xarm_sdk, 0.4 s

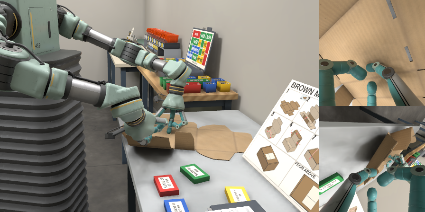R 538 -217 95, 12 72 -68, 2 68 73, 12, tips 0 4 144, 17 10 108, -16 10 108. L 568 65 10, -12 -25 -96, -3 97 -25, 13, tips 0 -6 142, 17 -10 109, -16 -9 108. Base. Camera 703 -1127 478, -14 95 -29, 99 15 2
right.set_servo_cartesian([537.8, -216.9, 94.9, 132.9, 3.9, 174.2])
right.set_gripper_position(73)
right.move_thumb(0.0, 3.9, 144.3)
right.move_index(16.9, 9.7, 108.1)
right.move_middle(-16.2, 9.7, 107.9)
left.set_servo_cartesian([568.0, 64.5, 10.4, -165.2, -7.1, 179.8])
left.set_gripper_position(80)
left.move_thumb(0.0, -6.0, 142.0)
left.move_index(16.7, -9.7, 108.5)
left.move_middle(-16.2, -9.4, 108.2)
base.move(0.0, 0.0, 0.0)

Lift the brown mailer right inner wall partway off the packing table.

right.set_servo_cartesian([540.3, -138.2, 134.5, 131.8, 4.1, 179.7])
right.set_gripper_position(68)
right.move_thumb(0.0, 1.9, 145.3)
right.move_index(16.9, 9.8, 108.0)
right.move_middle(-16.3, 9.8, 107.8)
left.set_servo_cartesian([562.3, 67.6, -10.9, -166.9, -8.2, 180.0])
left.set_gripper_position(199)
left.move_thumb(0.0, 36.1, 157.2)
left.move_index(17.0, -9.9, 108.9)
left.move_middle(-16.3, -9.5, 108.1)
base.move(0.1, -0.1, 0.0)
